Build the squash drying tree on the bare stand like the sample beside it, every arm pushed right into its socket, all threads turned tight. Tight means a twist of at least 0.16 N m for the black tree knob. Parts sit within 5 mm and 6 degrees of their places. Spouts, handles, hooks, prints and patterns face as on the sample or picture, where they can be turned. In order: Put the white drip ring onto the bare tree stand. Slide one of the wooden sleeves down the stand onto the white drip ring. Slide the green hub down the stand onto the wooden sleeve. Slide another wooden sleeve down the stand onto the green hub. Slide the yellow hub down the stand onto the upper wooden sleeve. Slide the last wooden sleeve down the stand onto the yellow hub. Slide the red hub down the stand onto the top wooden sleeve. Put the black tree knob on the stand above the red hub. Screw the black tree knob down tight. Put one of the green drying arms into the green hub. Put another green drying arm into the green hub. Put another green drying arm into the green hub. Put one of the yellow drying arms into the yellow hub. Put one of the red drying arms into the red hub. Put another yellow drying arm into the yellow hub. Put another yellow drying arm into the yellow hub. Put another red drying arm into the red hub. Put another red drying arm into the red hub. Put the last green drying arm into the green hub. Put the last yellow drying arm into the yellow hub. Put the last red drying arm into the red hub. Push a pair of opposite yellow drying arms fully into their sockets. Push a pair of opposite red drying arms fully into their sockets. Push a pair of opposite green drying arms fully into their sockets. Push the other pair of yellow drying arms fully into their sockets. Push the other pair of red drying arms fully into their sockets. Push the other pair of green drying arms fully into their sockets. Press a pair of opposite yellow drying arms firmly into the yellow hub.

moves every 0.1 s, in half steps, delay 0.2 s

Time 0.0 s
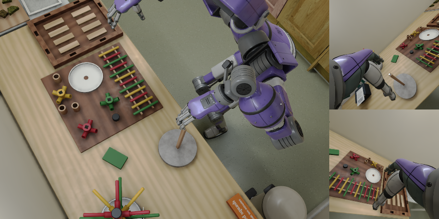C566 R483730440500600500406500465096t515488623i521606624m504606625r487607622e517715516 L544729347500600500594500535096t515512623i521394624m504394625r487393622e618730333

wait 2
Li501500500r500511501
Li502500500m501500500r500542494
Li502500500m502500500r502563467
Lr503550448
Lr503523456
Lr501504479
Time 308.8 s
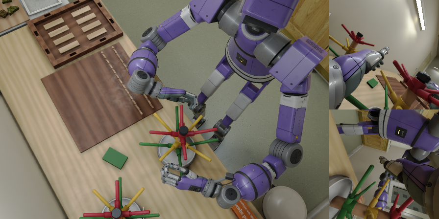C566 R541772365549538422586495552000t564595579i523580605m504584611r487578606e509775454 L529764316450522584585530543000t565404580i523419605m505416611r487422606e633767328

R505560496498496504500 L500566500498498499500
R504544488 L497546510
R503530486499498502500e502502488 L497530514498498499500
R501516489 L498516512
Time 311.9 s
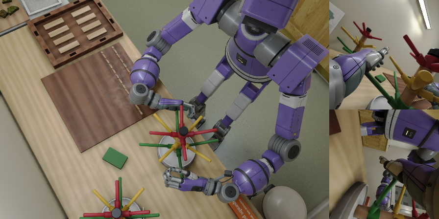C566 R541788364552538424585484550000t564595579i523580605m504584611r487578606e515780455 L532777316436522574575537554000t565404580i523419605m505416611r487422606e640777336

R468466508531516458500e495496518 L553462533492460523500e568534581
R467466503531518458500e495496518 L534480543494466520500e539542589
R466466496530520457500e499498515 L516490542496472516500e509544586
R466470491530520457500 L503500533495476513500e492542575
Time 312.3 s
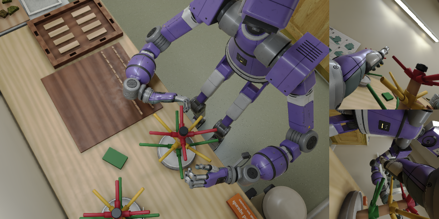C566 R536781367556539427579448533000t564595579i523580605m504584611r487578606e514780459 L544765316413516547548551572000t565404580i523419605m505416611r487422606e659781349

R467470485528520456500 L495504522497484510500e483532557
R466470480526522455500 L493504512497492505500
R466474475523522456500 L497500505499498502500
R468478472524522454500
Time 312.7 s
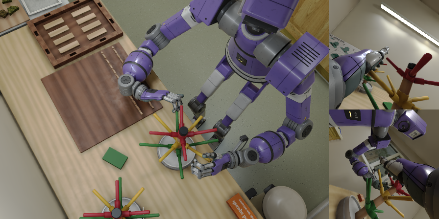C566 R528773366558537428560421507000t564595579i523580605m504584611r487578606e514780461 L546764322405509530529557577000t565404580i523419605m505416611r487422606e659788364

R471480469523522453500
R478484465520522454500e529522497
R480488465518522453500e536526496
R488490467518522453500e540526496
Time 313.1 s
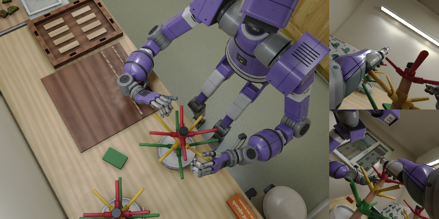C566 R522768360558531425530406484000t564595579i523580605m504584611r487578606e516781462 L546764323405508529528558577000t565404580i523419605m505416611r487422606e659789365

R494494469516520452500e547530498
R499498472514518456500e544526498
R504502475513516462500
R508500481512514468500
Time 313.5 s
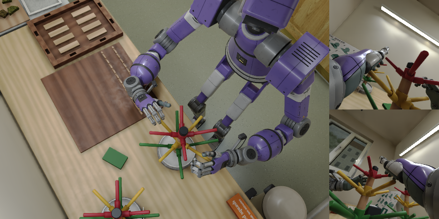C566 R518765352556521420492405469000t564595579i523580605m504584611r487578606e525787461 L545764323405508529528558577000t565404580i523419605m505416611r487422606e659789365

R509504487510510472500
R510504489509508478500
R508504493507506483500
R504502497505504491500
